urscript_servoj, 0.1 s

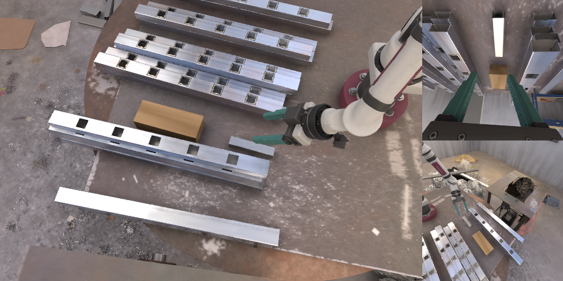R joints 33 21 135 -87 48 128, 178 -302 134, -22 -61 -76, 95 -31 -2, 55. Camera 513 -358 815, -39 -8 -92, -13 99 -3
servoj([0.5818, 0.3601, 2.3541, -1.5212, 0.8347, 2.2312])
rq_move(80)

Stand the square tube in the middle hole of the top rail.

servoj([0.5880, 0.4808, 2.3872, -1.7549, 0.7715, 2.4960])
